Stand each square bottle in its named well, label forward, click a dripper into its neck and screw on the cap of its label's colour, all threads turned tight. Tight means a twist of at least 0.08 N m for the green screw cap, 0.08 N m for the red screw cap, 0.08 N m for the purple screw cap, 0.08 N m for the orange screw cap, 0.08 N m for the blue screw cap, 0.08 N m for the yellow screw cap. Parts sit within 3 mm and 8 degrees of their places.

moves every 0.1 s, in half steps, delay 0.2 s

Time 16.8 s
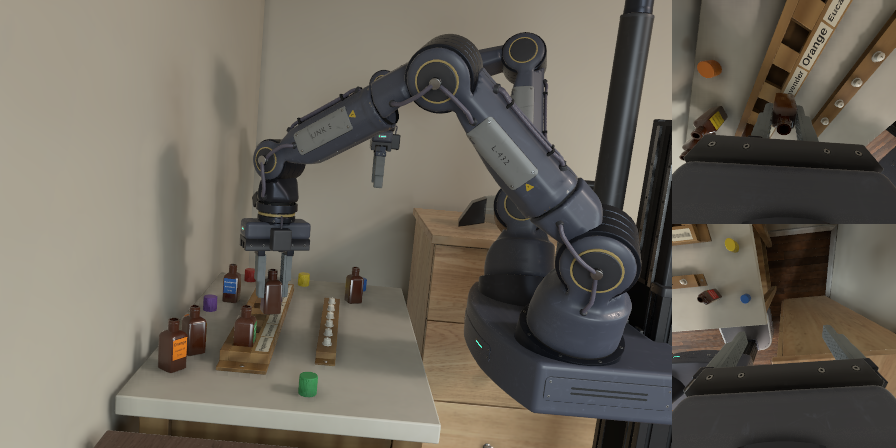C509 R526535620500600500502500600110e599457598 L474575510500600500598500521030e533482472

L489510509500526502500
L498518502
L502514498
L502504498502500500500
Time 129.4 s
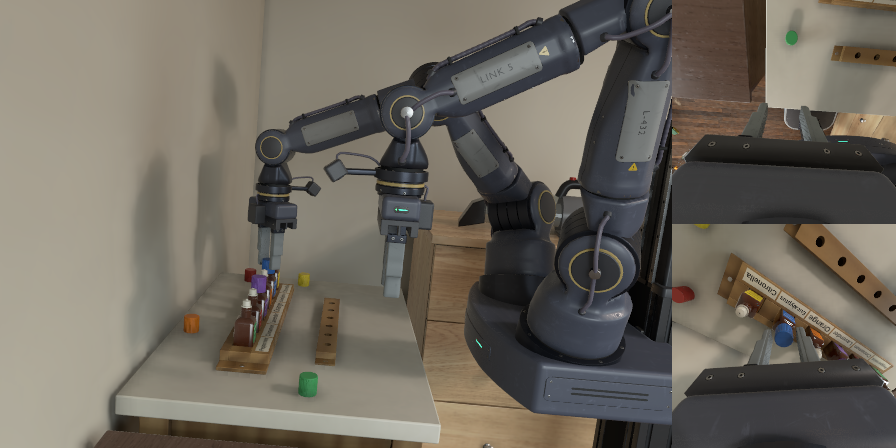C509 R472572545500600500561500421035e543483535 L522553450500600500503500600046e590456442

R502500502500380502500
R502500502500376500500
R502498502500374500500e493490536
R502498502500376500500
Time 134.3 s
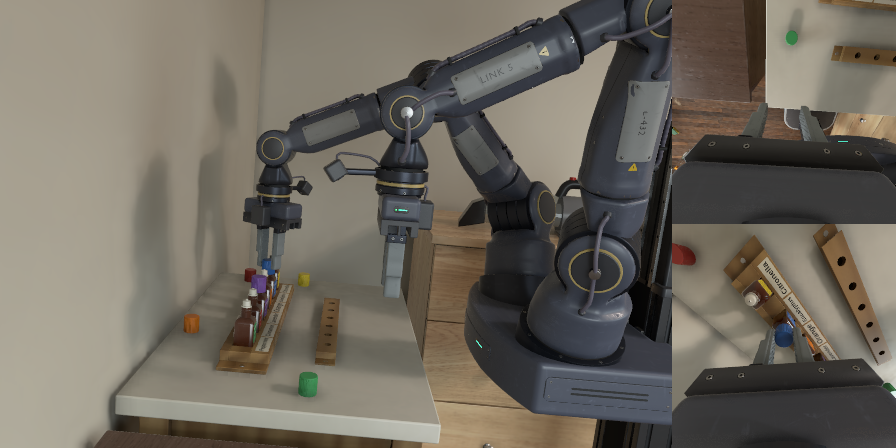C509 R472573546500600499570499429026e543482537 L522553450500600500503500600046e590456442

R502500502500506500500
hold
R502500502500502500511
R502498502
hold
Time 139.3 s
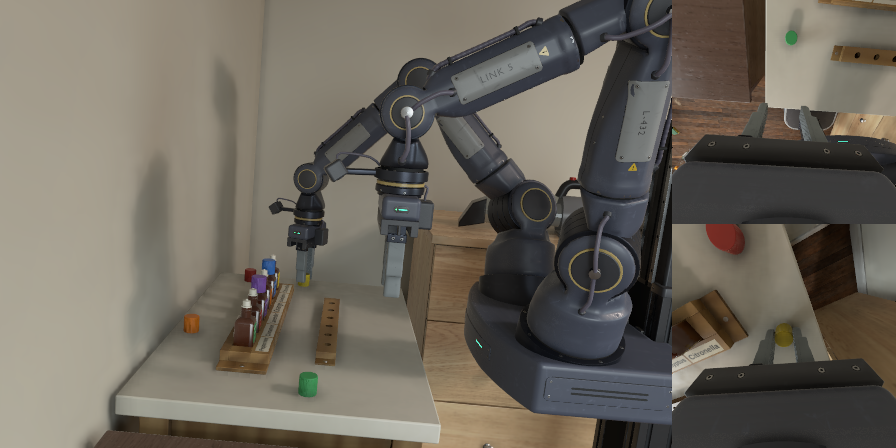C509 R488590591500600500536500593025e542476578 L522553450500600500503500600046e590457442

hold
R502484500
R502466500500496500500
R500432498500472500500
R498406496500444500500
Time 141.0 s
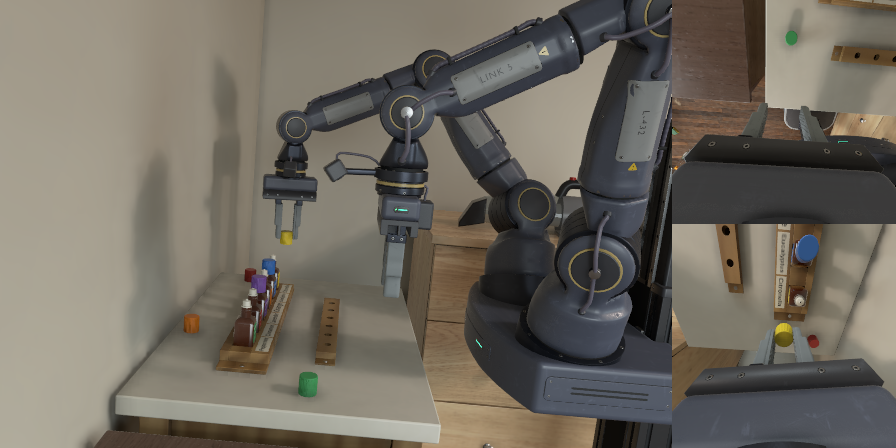C509 R476563569500600501406500466025e547473585 L522553450500600500503500600046e590456442

R484500469498376500500e480520505
R489498479498380500500
R495498488500400500500
R498500494500420502500
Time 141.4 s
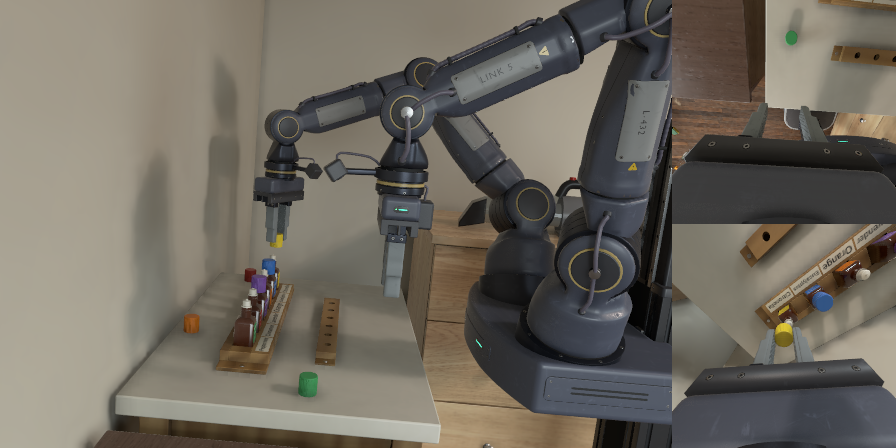C509 R473563562500600500465500406025e542477587 L522553450500600500503500600046e590456442

R500512498500454500500
R502520500500482500500
R502516500
hold
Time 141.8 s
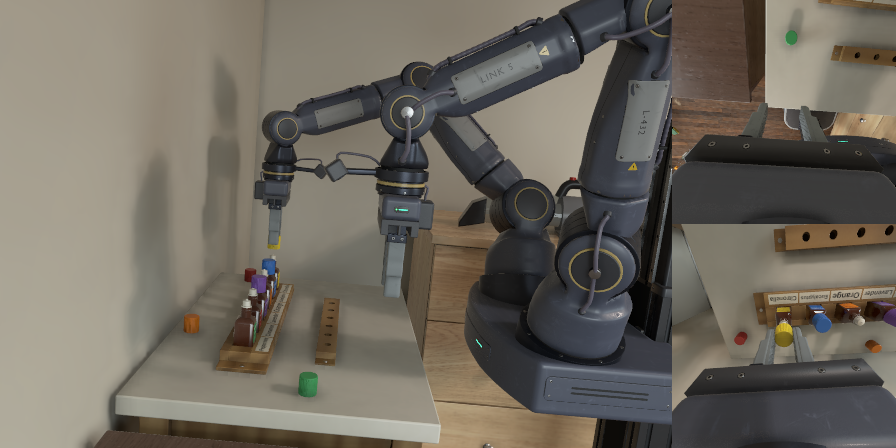C509 R472565561500600500502500400025e541479588 L522553450500600500503500600046e590456442

hold
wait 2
R502504500
R502512500
R502520500
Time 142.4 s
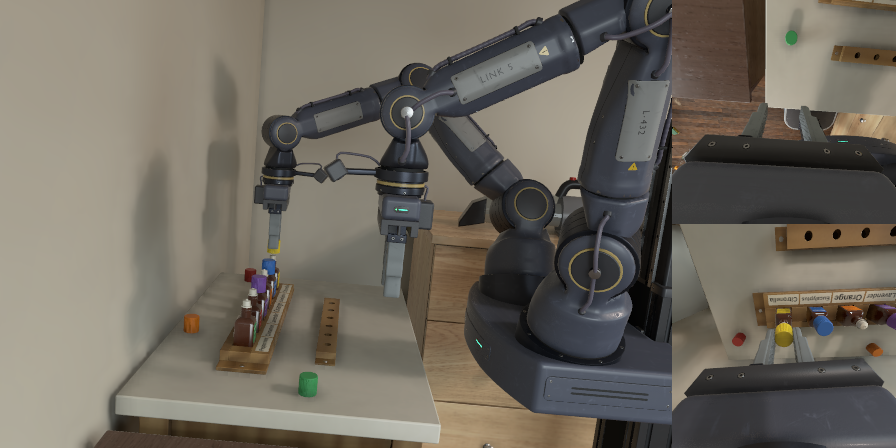C509 R472566561500600500502500400025e540479588 L522553450500600500503500600046e590456442

R502522500
R502522500
R502520500
R502516500
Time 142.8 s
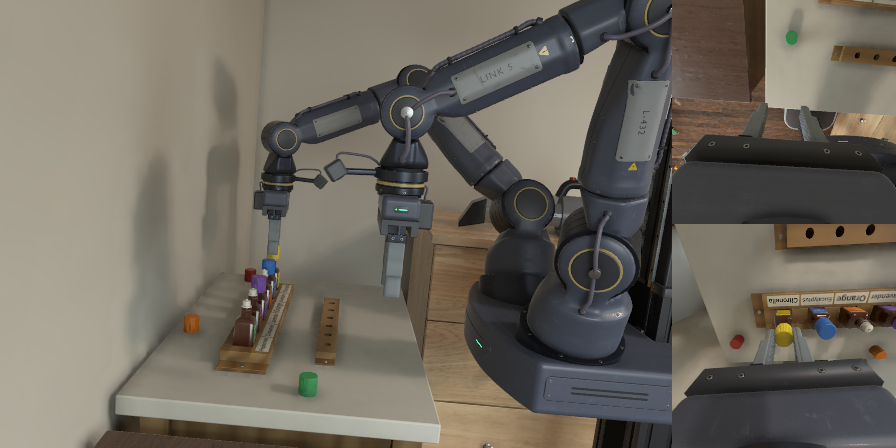C509 R472570561500600500502500400025e539481588 L522553450500600500503500600046e590456442

R502514500
R502516500
hold
hold
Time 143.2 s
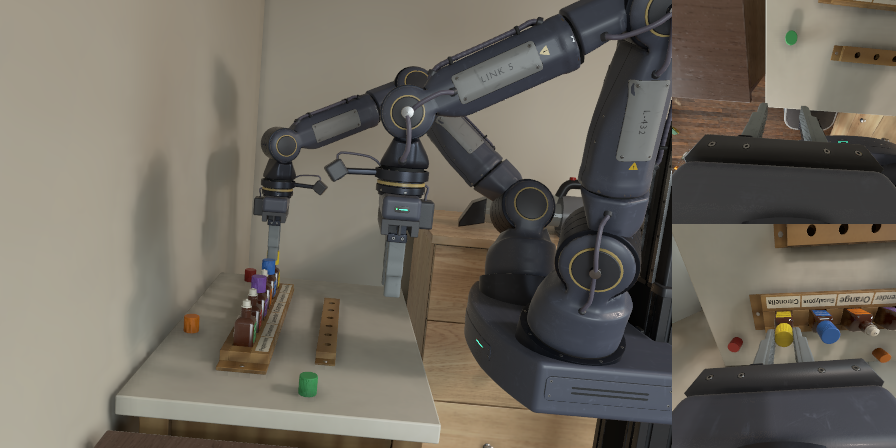C509 R472572561500600500502500400025e538481588 L522553450500600500503500600046e590456442

hold
hold
R502500500500548500500
R502498500500598500500
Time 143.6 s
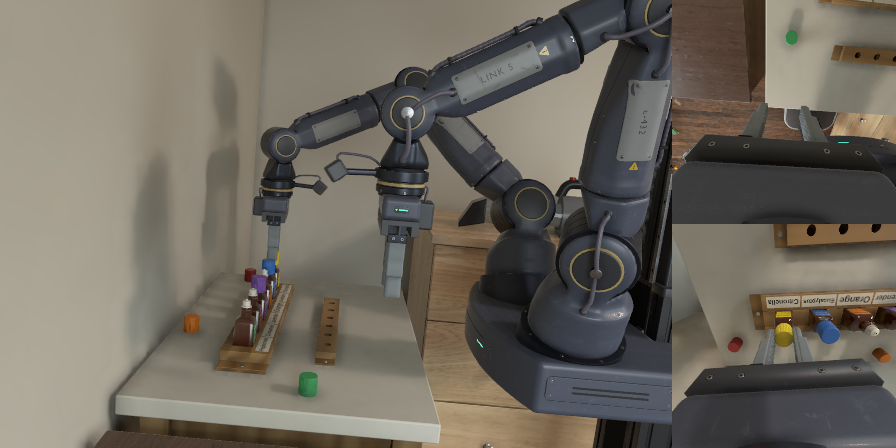C509 R472572561500600500502500400025e538482588 L522553450500600500503500600046e589456442

R502500500500624500500
R504500500500628500500
R504500500500626500500
R502500500500624500500
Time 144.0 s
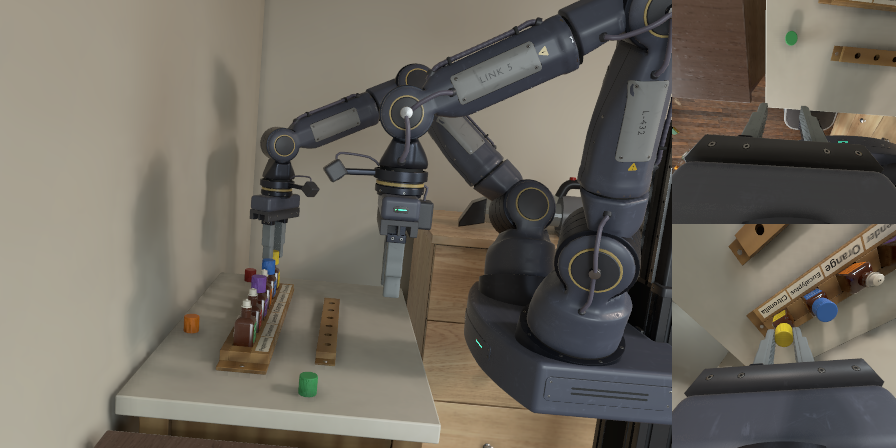C509 R472572561500600500432500427025e539479584 L522553450500600500503500600046e590456442

R502500500500624500500
R502500500500626500500
R502500500500628500500
R502500500500626500500e501494458
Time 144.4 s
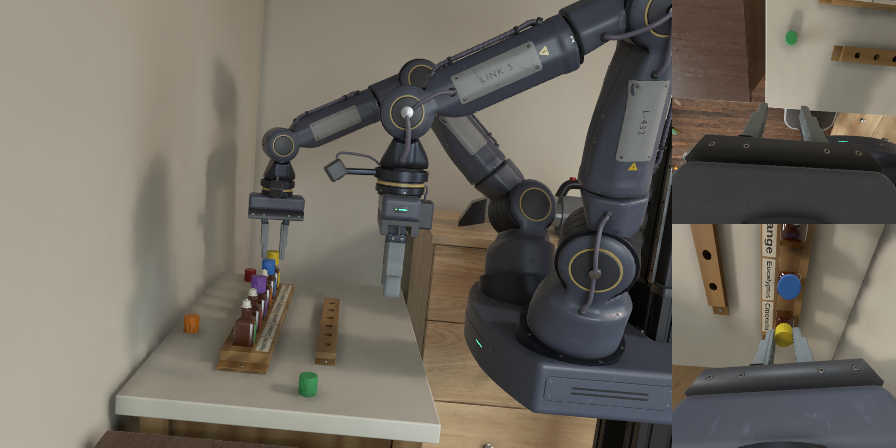C509 R472572561500600500400500507025e540477578 L522553450500600500503500600046e590456442

R502500500500626500500
R502500500500626500500
R502500500500628500500
R502500500500624500500
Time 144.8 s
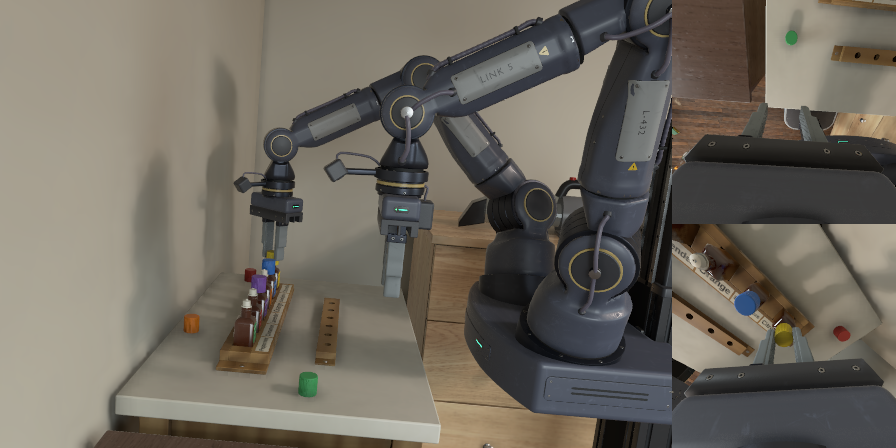C509 R472572561500600500444500583025e541476569 L522553450500600500503500600046e590456442

R502500500500626500500
R502500500500624500500
R502500500500626500500
R502500500500626500500
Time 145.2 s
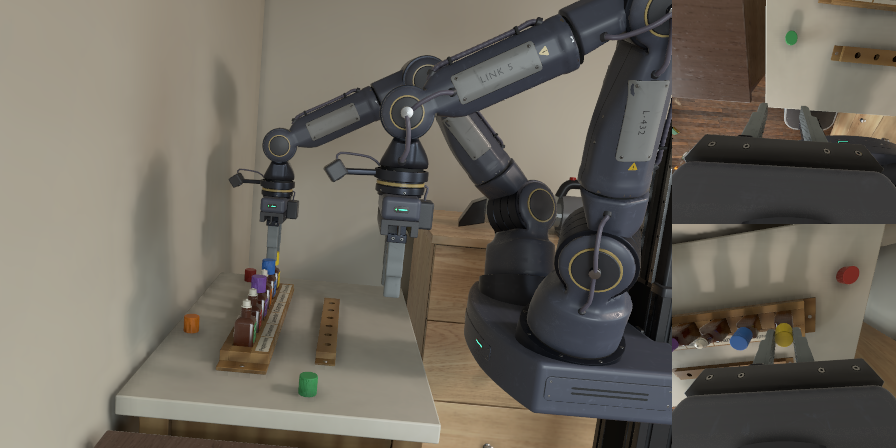C509 R472572561500600500528500596025e541476562 L522553450500600500503500600046e590456442

R502500500500626500500e499508452
R502500500500626500500
R502500500500624500500
R502500500500626500500
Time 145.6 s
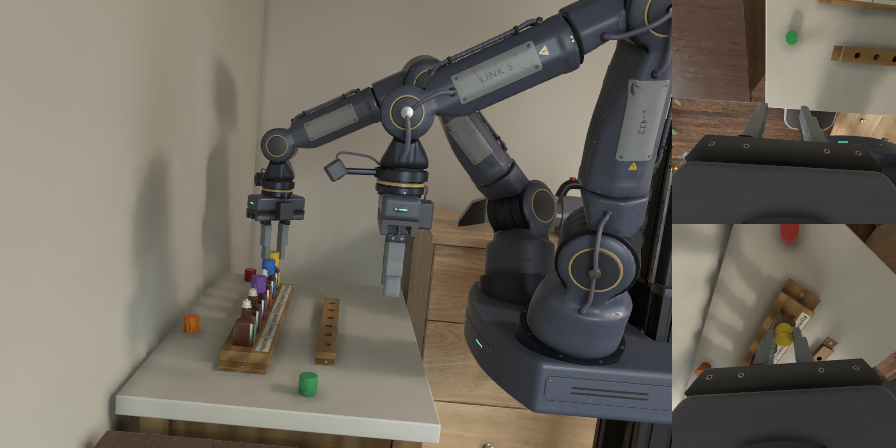C509 R472572561500600500592500539025e541477553 L522553450500600500503500600046e590456442

R502500500500624500500
R502500500500626500500
R502500500500626500500
R502500500500618500510
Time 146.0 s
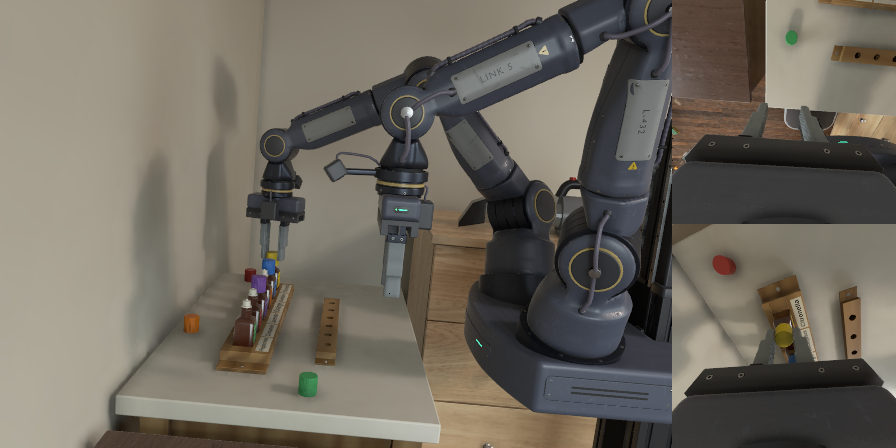C509 R472572561500600500588500453025e541480545 L522553450500600500503500600046e590456442

R502498500500576500500
hold
R502498500500504500500
hold
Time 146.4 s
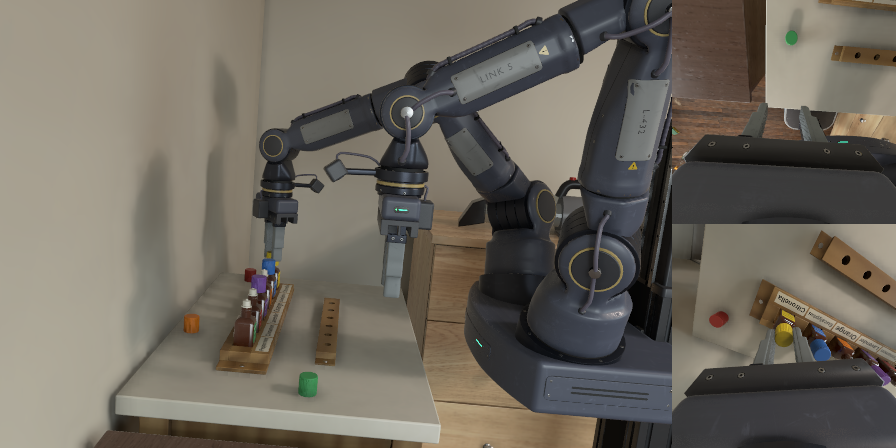C509 R472572561500600500549500413033e541482540 L522553450500600500503500600046e590456442

R502500502
R502500502500492500500e498504498
R502500502500450500500e499498510
R502498502500404500500
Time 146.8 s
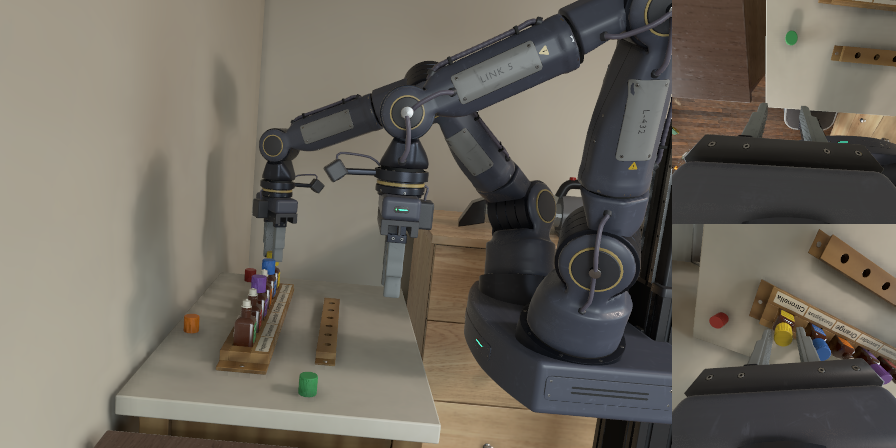C509 R472572561500600500551500414035e541482540 L522553450500600500503500600046e590456442

R502498502500378500500
R502498502500376500500
R502498500498374500500
R502498500498376500500
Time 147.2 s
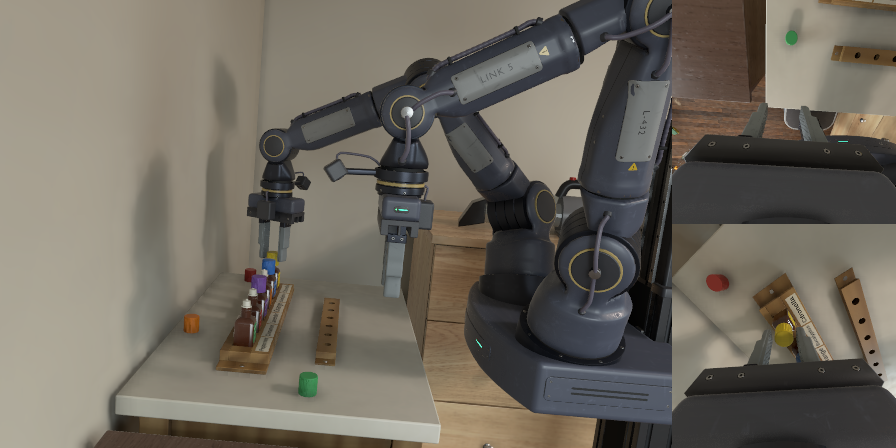C509 R472572561500600500596500473035e541479547 L522553450500600500503500600046e590456442

R502498502500374500500
R502500502500374500500
R502498500500374500500e497494536
R502498500500376500500
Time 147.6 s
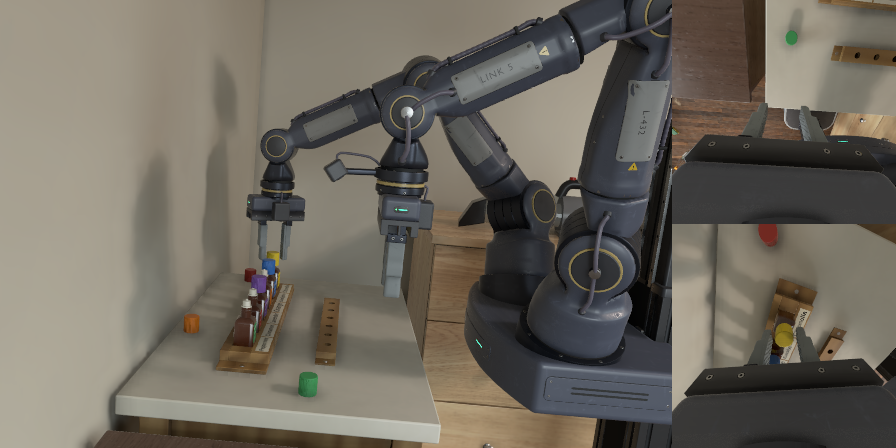C509 R472572561500600500582500558035e541477556 L522553450500600500503500600046e590456442

R502498500500376500500
R502500502498376500500
R502498502498374500500
R502498500500374500500
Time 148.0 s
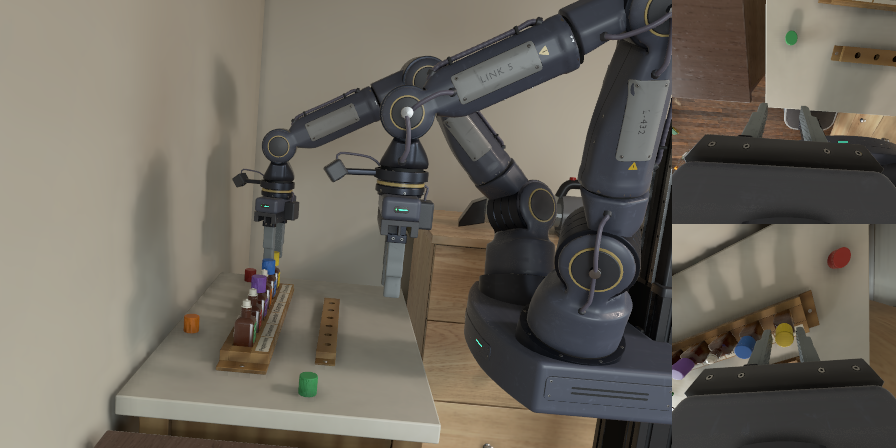C509 R472572561500600500507500600035e541476564 L522553450500600500503500600046e590456442

R502498500500374500500
R502500500500376500500e496504530
R502500502500378500500
R502500498500384500485
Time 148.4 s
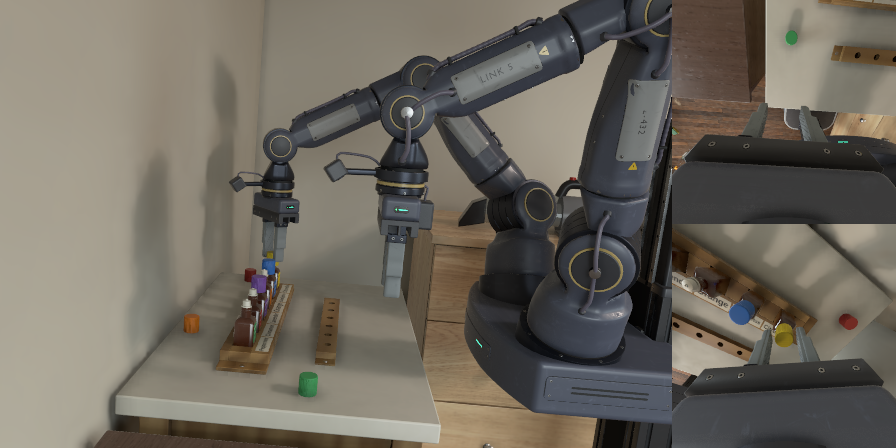C509 R472572561500600500426500568035e540476572 L522553450500600500503500600046e590456442

R502498500500422500500
hold
hold
R502498502500500500500
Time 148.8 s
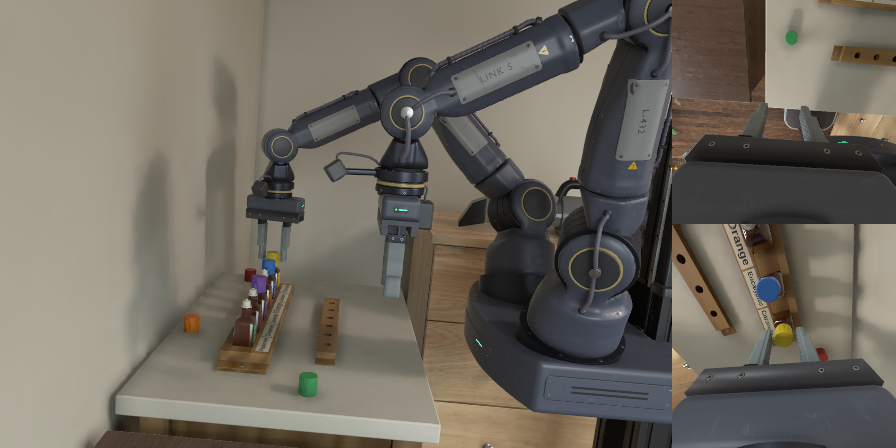C509 R472572561500600500402500518032e540477576 L522553450500600500503500600046e590456442

hold
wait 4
R504498502
hold
hold
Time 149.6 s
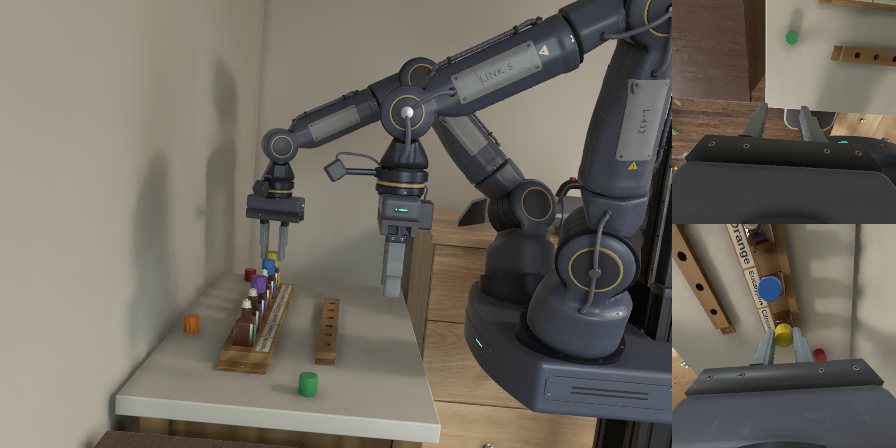C509 R472572561500600500402500518025e540477576 L522553450500600500503500600046e590456442

R502498502500500500500
hold
R502498502500508500500
R502500500500550500500
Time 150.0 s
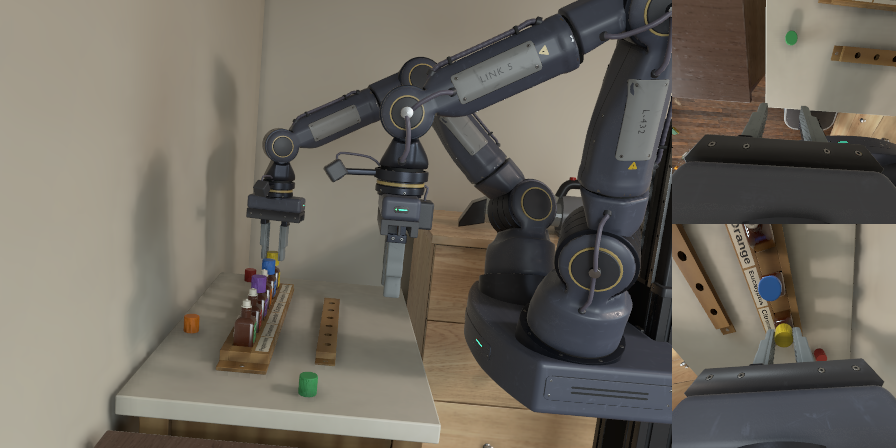C509 R472572561500600500402500518025e540477577 L522553450500600500503500600046e590456442

R502500500502596500500
R502500500502618500500
R502500500500622500500
R502500502500626500500
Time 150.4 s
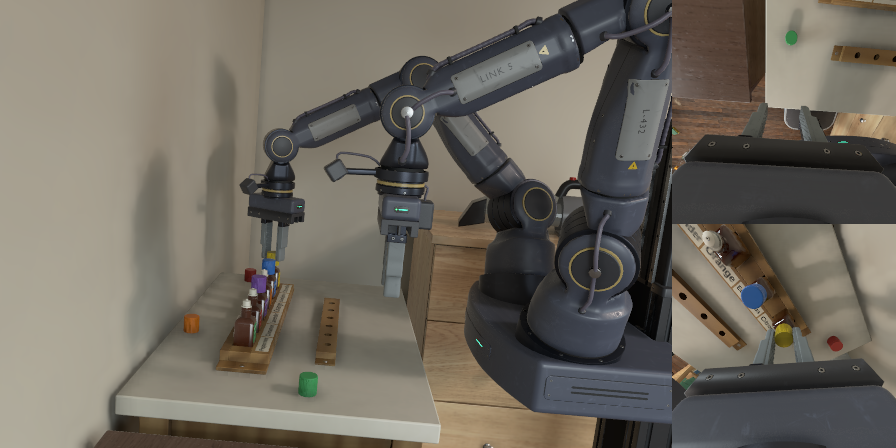C509 R472572561500600500426500567025e540476572 L522553450500600500503500600046e590456442

R502500502500626500500e501502454
R502500500500624500500
R502500500500624500500
R502500500500624500500
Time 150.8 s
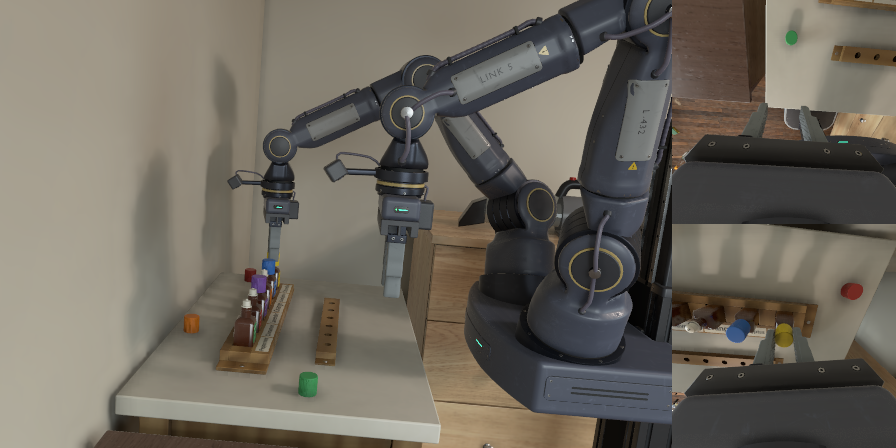C509 R472572561500600500506500600025e541476564 L522553450500600500503500600046e590456442

R504500500500624500500
R504500500500626500500
R502500500500624498500
R502500502500626498500
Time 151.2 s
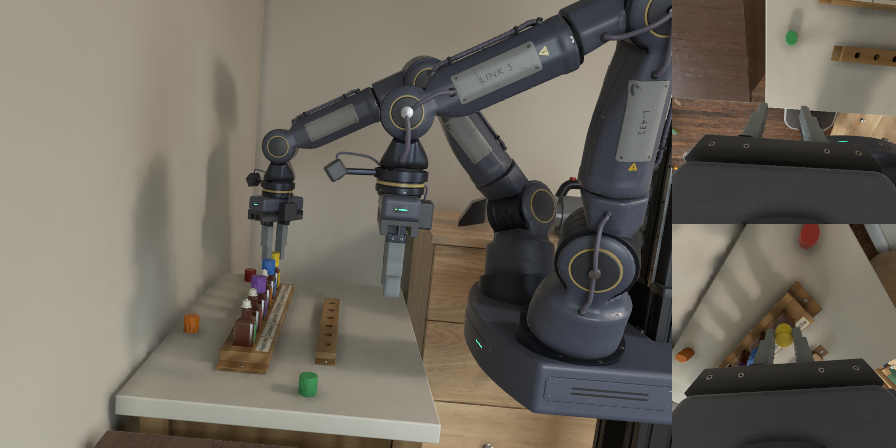C509 R472572561500600500581501558025e541476556 L522553450500600500503500600046e590456442

R502500502500624500500
R504500500502626500500e499516452
R502500500502626500500
R502500500500628500500
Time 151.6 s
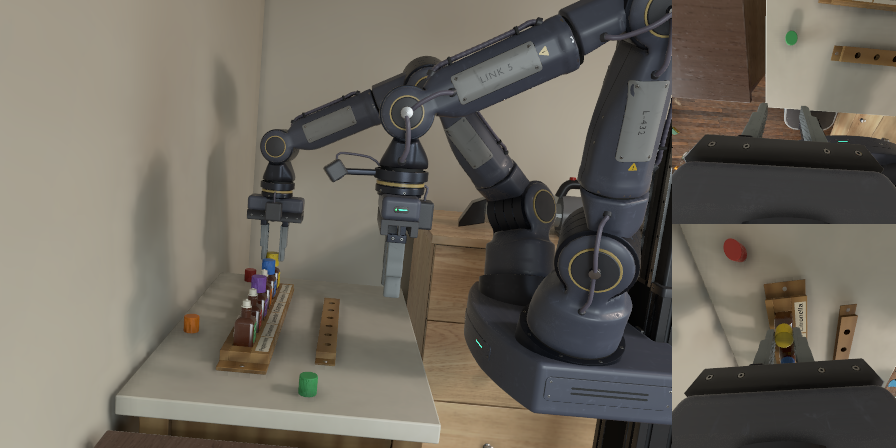C509 R472573561500600500597500474025e541479548 L522553450500600500503500600046e590456442

R502500502500616500500
R502500502500578500500
R502500500500532500500
hold
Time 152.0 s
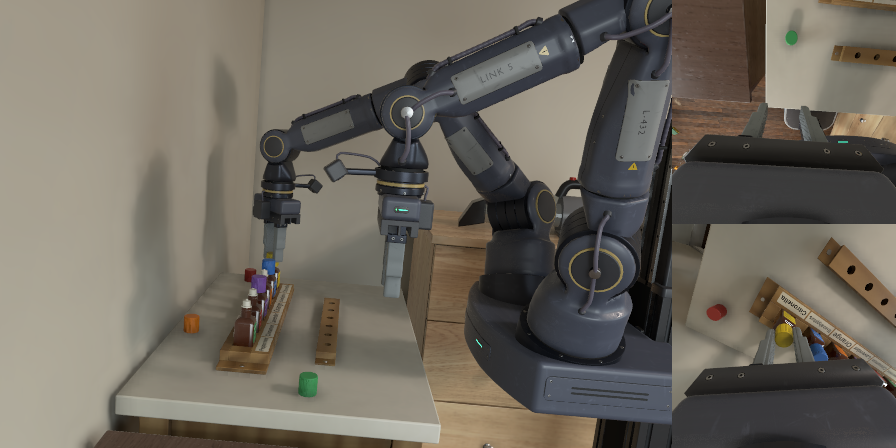C509 R472573561500600500552500415025e541482540 L522553450500600500503500600046e590456442

hold
R502498502500500500511
hold
hold
R502498502500502500500
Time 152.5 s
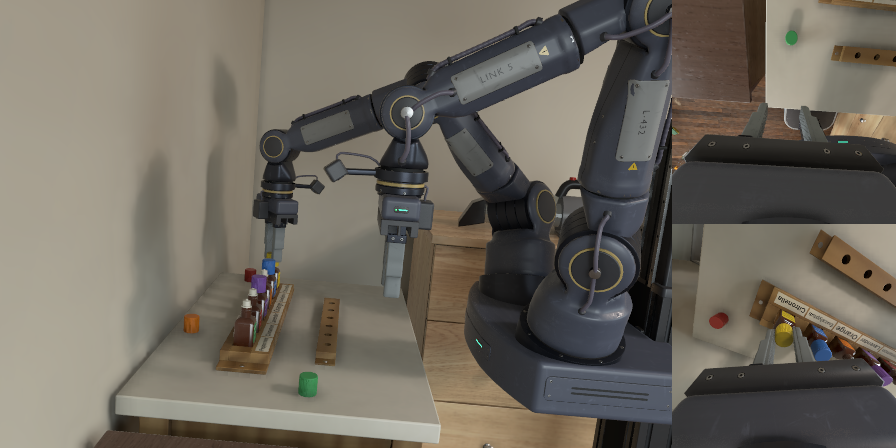C509 R472573561500600500550500413026e541482540 L522553450500600500503500600046e590456442

R502498500500502500504
R502498500
R502496500
R502482502
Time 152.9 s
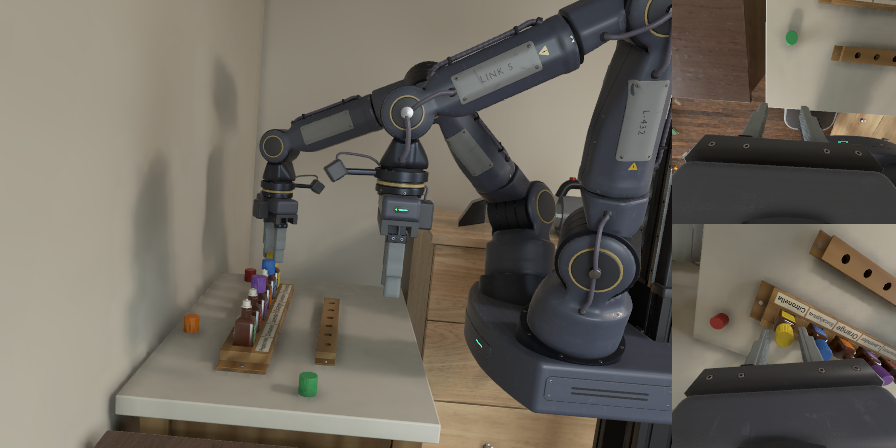C509 R472572561500600500549500413040e541482540 L522553450500600500503500600046e590456442

R502466502500496500500
R500458506500484500500
R497458512500464500500
R486472533500428500500e491494537
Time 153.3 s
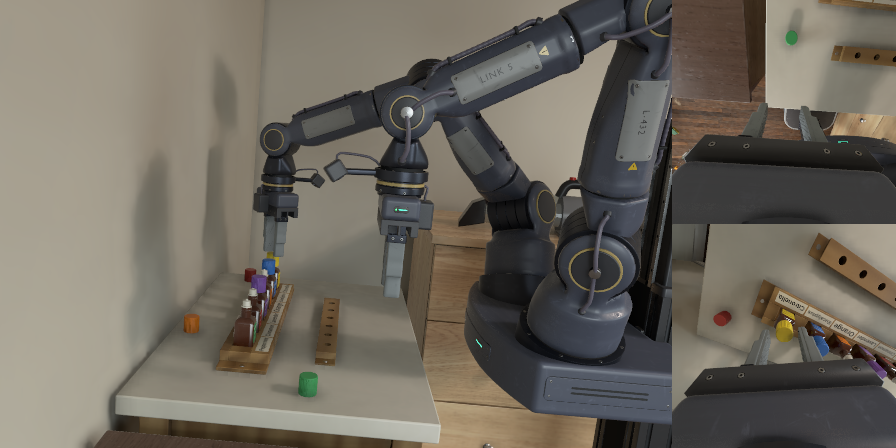C509 R472567562500600500553500415040e542480541 L522553450500600500503500600046e590456442

R474490556500396500500e476504556
R460500581500380500500
R455502595500378500500
R457520597500376500500
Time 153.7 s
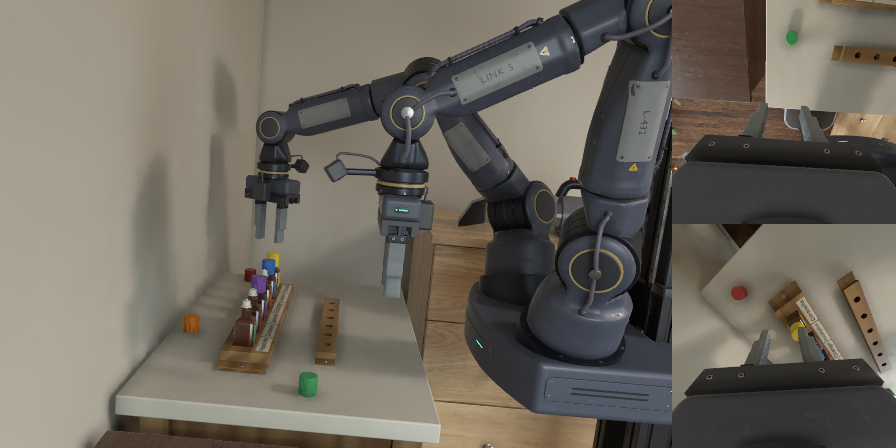C509 R467564572500600500594500465040e538480552 L522553450500600500503500600046e590456442

R462542584498378500500
R474572556498396500500
R486590533500420502500
R495576512500454502500
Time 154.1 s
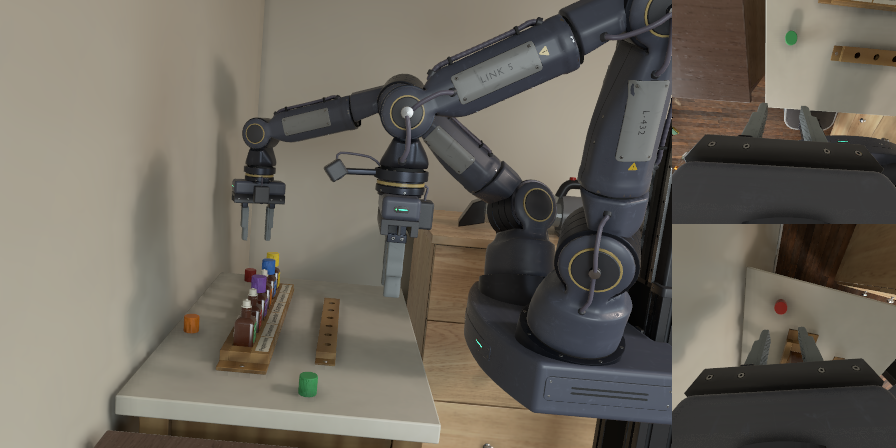C509 R458572589501600500589499546040e530489569 L522553450500600500503500600046e590456442

R500548504
R502520500
hold
hold
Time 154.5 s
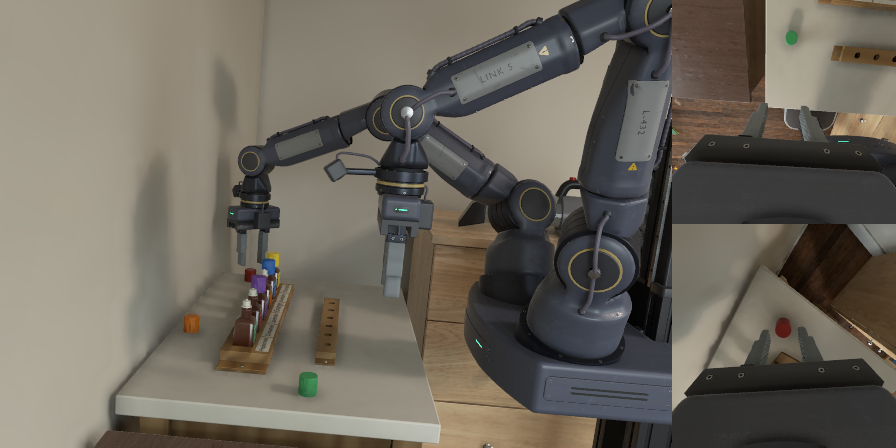C509 R458584591500600500578500563040e527494571 L522553450500600500503500600046e590456442

hold
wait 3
R502498498
hold
hold
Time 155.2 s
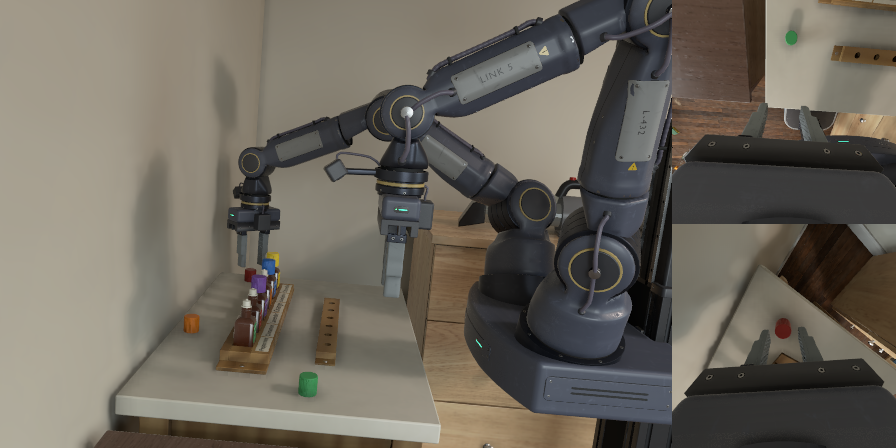C509 R458584591500600500578500562040e527494571 L522553450500600500503500600046e590456442

hold
R500512500
R500524500
R502530500
R502524500
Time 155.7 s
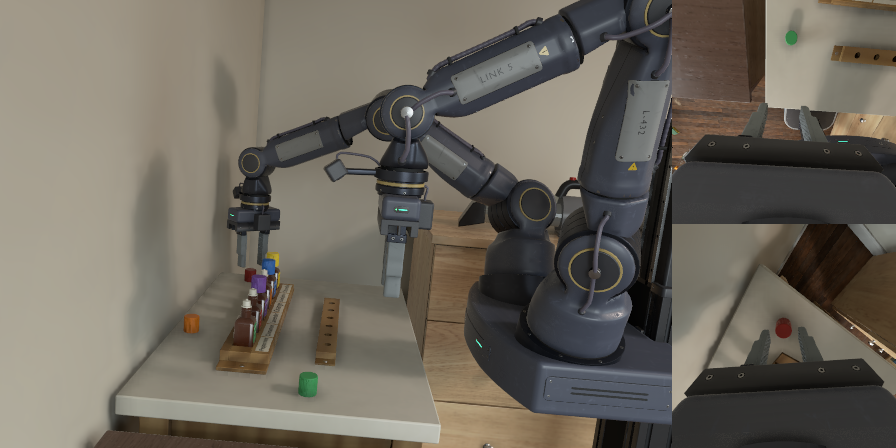C509 R457586590500600500578500562040e526495571 L522553450500600500503500600046e590456442

R502514500
hold
hold
R502498500502500500475
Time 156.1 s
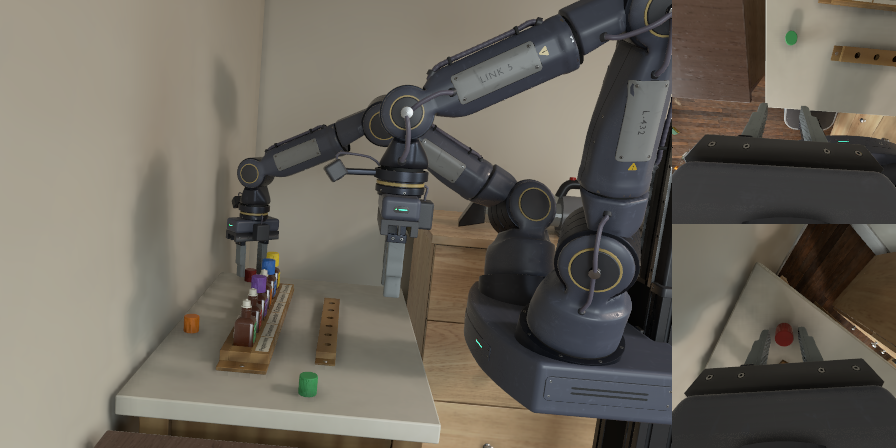C509 R457590590500600500578500562040e525496571 L522553450500600500503500600046e590456442

hold
hold
hold
hold
hold
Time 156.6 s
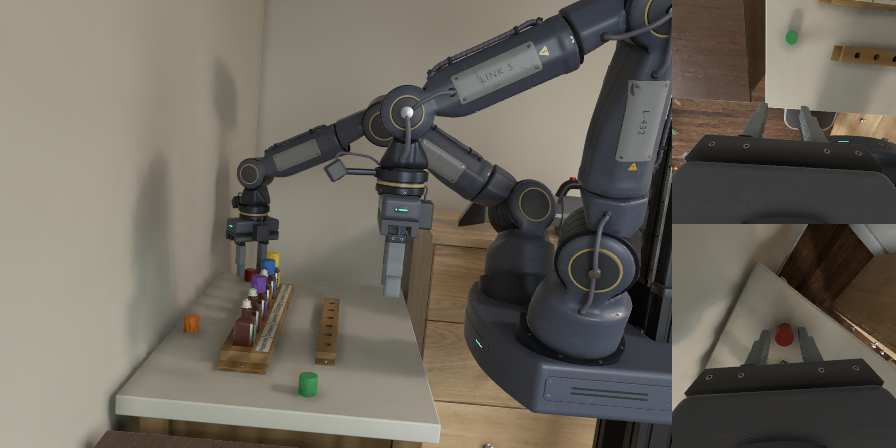C509 R457590590500600501578499562029e525496571 L522553450500600500503500600046e590456442

hold
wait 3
R502484500
R502464500498494500500
R502430494498470502500e516470497
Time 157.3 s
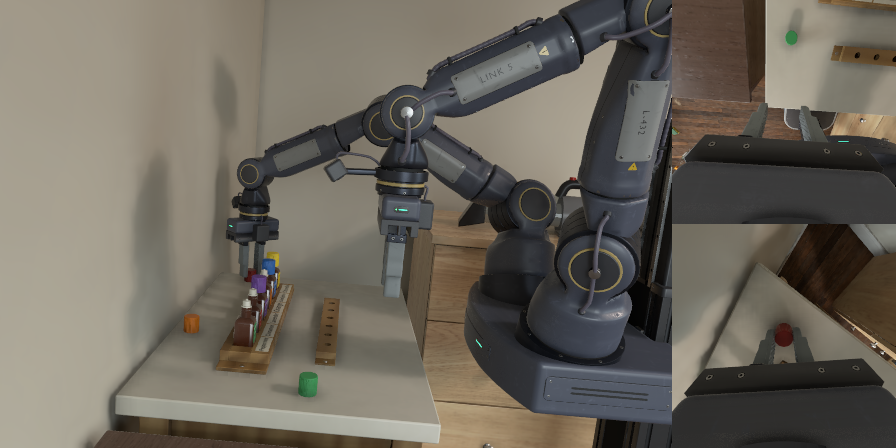C509 R457589590500600501578499562025e525496571 L522553450500600500503500600046e590456442

R503404486500442500500e526458498
R506392466500412500500e532452500
R510400449500390500500
R513432427500378500500
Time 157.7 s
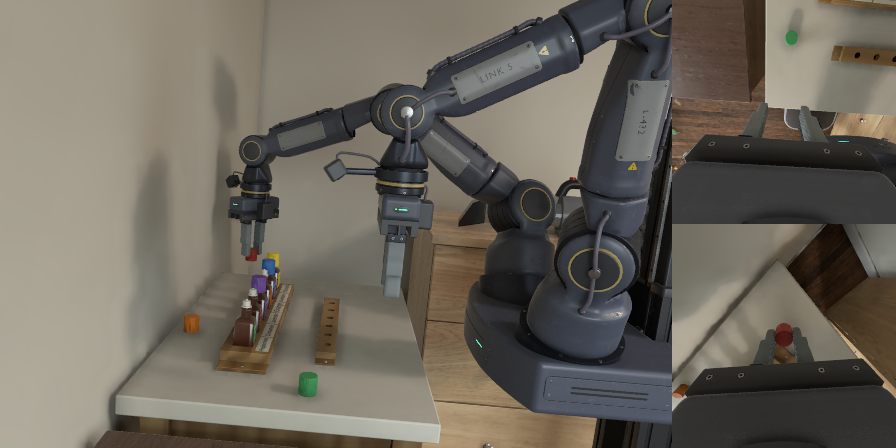C509 R458572587500600500550500587025e530488571 L522553450500600500503500600046e590456442

R515464409500376500500
R518488395500374498500
R518496391500376500500
R518498389500374500500
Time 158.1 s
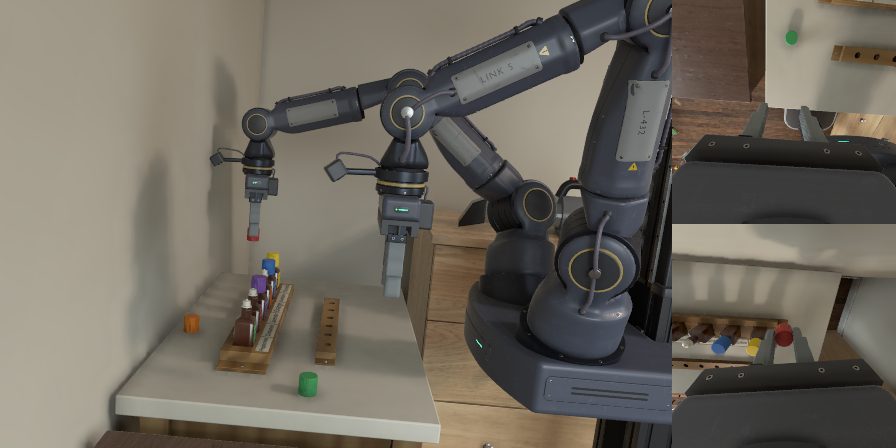C509 R460562570500600500466500594025e536481569 L522553450500600500503500600046e590456442

R518498389500376500500
R518500389500374500500e498502470
R518500391498378500500e496506468
R518500391498378500500
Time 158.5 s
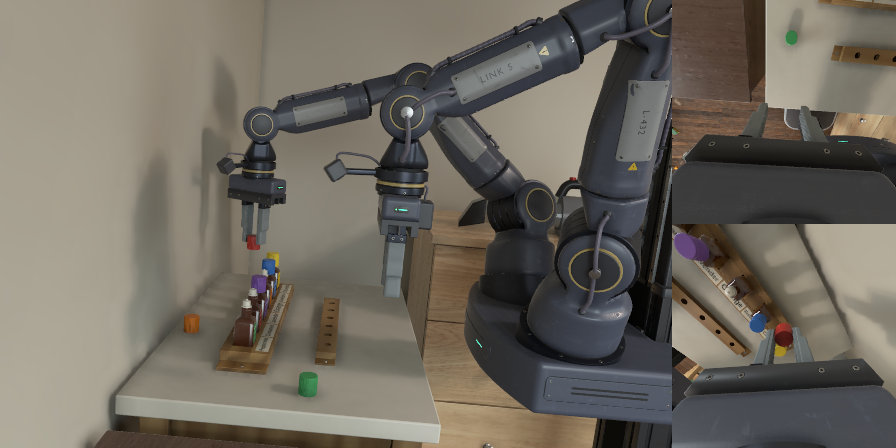C509 R464562547500600500405500532025e537480564 L522553450500600500503500600046e590456442

R516498391500376502500
R516498391500376502500
R518498391500376500500
R518498395498376500500
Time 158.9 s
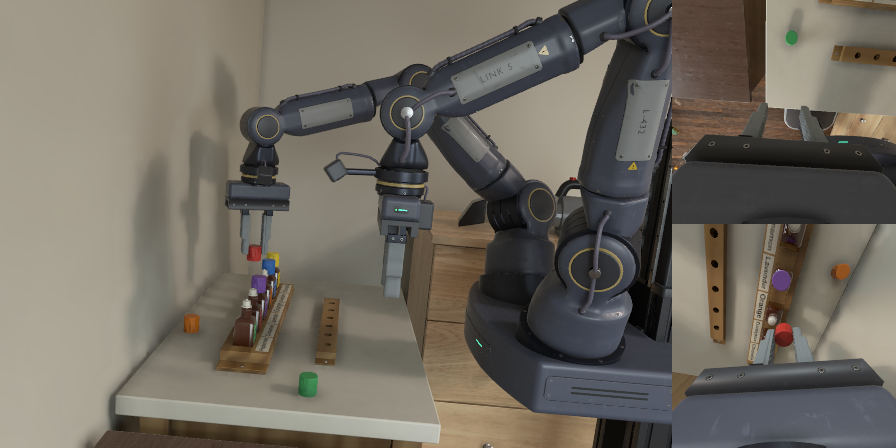C509 R467562524500600500415500448025e535483557 L522553450500600500503500600046e590456442

R517498399498374500500
R514498417498376500500
R511500435500380502500
R507500460500396502500
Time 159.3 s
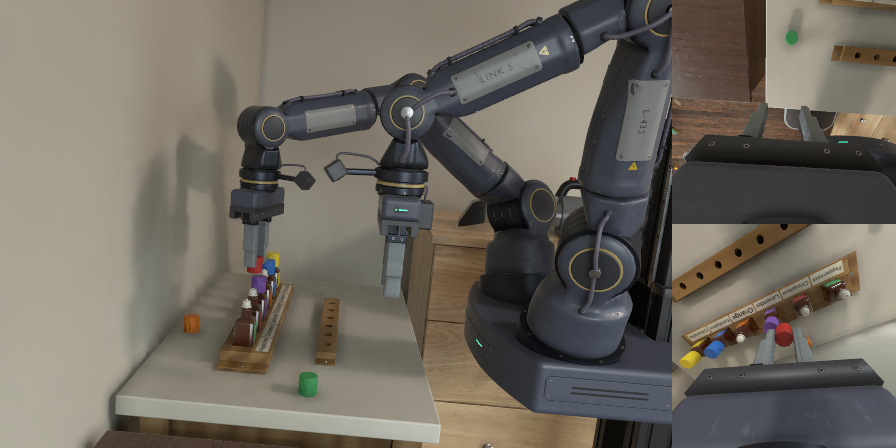C509 R470562503501600500487500401025e532489549 L522553450500600500503500600046e590456442

R506502478500416500500
R503510492498452500500
R502518498
R502514502
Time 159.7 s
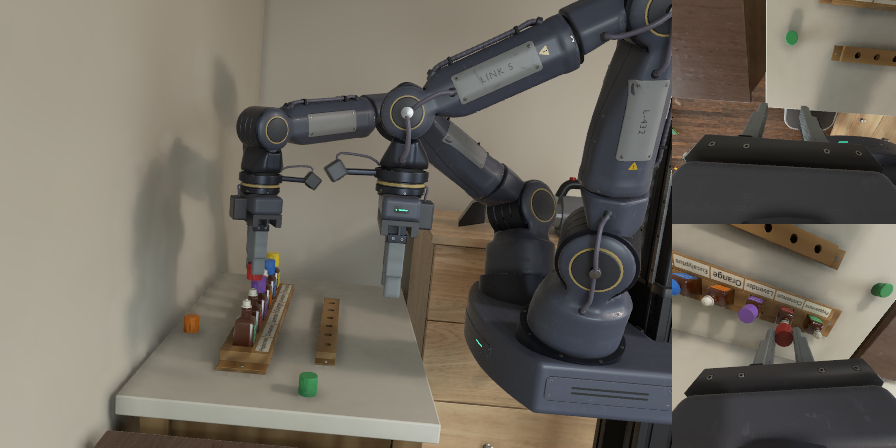C509 R471563497500600500544500410025e530493547 L522553450500600500503500600046e590456442

R504506504500500500500
hold
R502498502
hold
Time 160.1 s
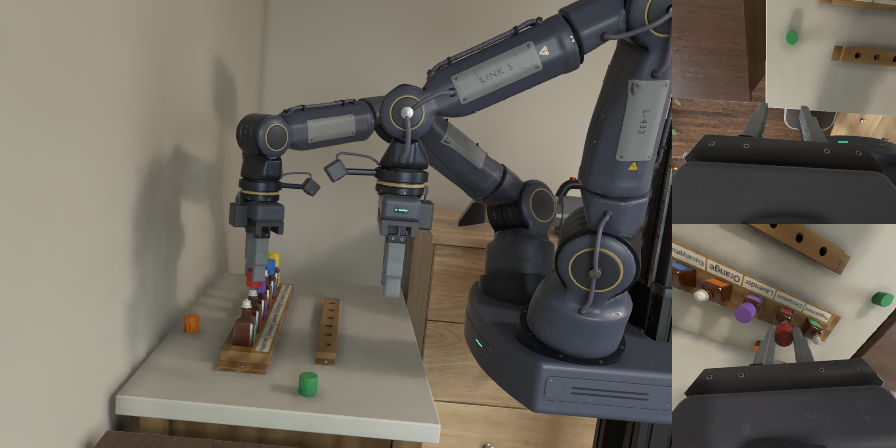C509 R471565497500600500545500411025e530493548 L522553450500600500503500600046e590456442

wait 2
R502504502
R500512502
R500520502
R502524502
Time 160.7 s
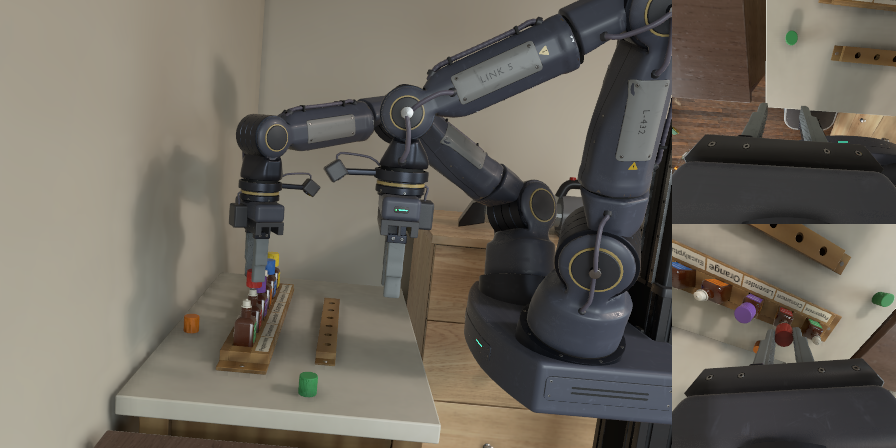C509 R471567497500600500545500411025e530494547 L522553450500600500503500600046e590456442

R502522502
R502518502
R502516502
R504514502
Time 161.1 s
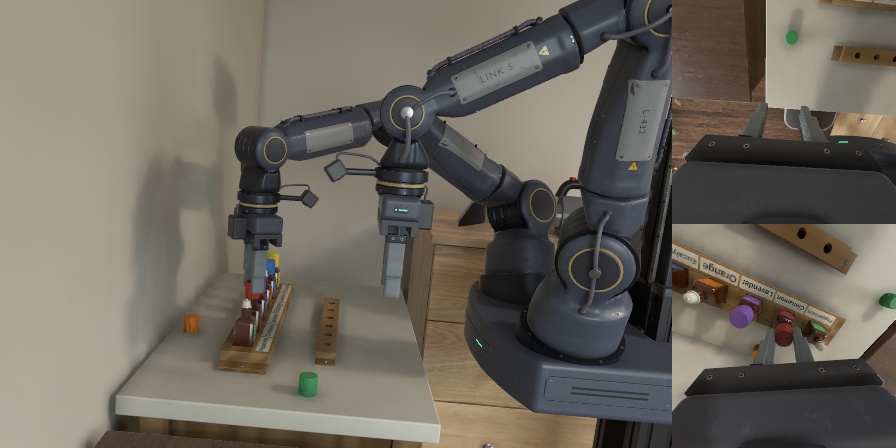C509 R470571497500600500545500411025e529495547 L522553450500600500503500600046e590456442

R504516500
hold
hold
R502500502500548500500
R504502502500598500500
